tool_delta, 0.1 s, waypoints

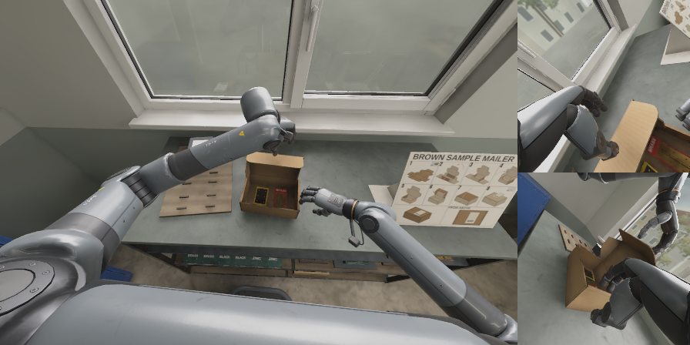R 189 585 299, -28 91 32, -75 -41 52, 44, tips 17 16 123, 26 77 124, 6 78 124, -15 77 121. L 79 414 442, 2 100 3, -62 3 -78, 61, tips 17 -8 123, 27 -85 124, 6 -85 124, -16 -85 121. Base. Head 5 52. Camera 1544, 0 79 62, 100 0 0

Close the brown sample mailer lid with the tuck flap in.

R502499510500500499501t500500500i500500500m500501500r500500500 L498501501501501500499t500501500i500500500m500500500r500500500 B500500500
